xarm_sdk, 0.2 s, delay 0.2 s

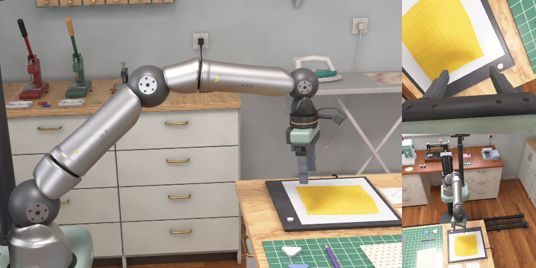R 697 64 1008, 8 -2 -100, -43 -90 -2, 75. Base. Camera 373 -1301 1554, 4 95 -30, 100 -5 -3
arm.set_servo_cartesian([696.8, 64.2, 1007.9, -179.1, -4.7, -25.6])
arm.set_gripper_position(581)
base.move(0.0, 0.0, 0.0)

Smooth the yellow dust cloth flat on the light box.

arm.set_servo_cartesian([698.5, 44.0, 963.2, -178.4, -1.8, -40.9])
arm.set_gripper_position(372)
base.move(0.0, -0.2, 0.0)
